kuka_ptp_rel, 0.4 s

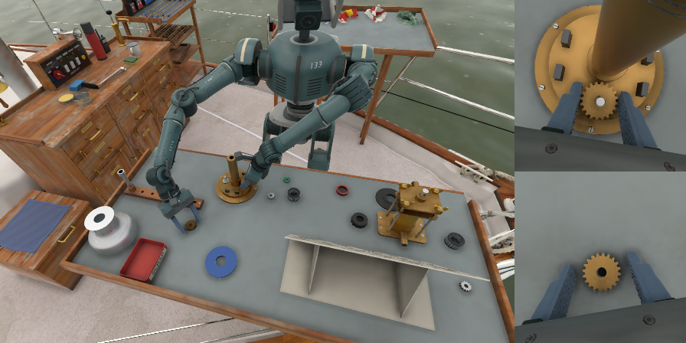R joints 82 35 -103 44 -55 57 -64, 651 -281 908, 25 43 -87, 87 -49 0, 59. L joints 108 -5 -133 84 -37 24 -38, 438 -137 935, 0 -49 -87, -100 0 0, 40. Torso joints 438. Base. Camera 1048 118 1724, -63 -21 -75, -26 96 -5

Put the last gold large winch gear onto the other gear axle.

R: GRIP(30.5)
L: PTP_REL {A1 -0.01, A2 0.02, A3 -0.06, A4 0.11, A5 -0.05, A6 -0.18, A7 0.02}
L: GRIP(55.1)
